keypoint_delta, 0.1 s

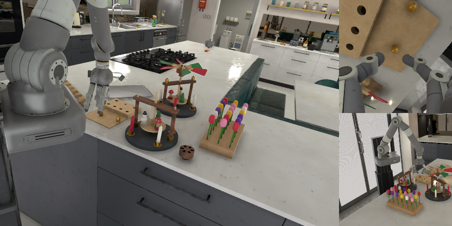R -262 494 1059, 0 100 -4, -5 -4 -100, 34, tips 0 -34 176, 30 124 157, 0 24 177, -30 124 157. Base. Camera 569, 6 43 90, 99 -14 0

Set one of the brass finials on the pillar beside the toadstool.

R499500500500500496501500505t500502500i500501500m500499500r500501500 B500500500
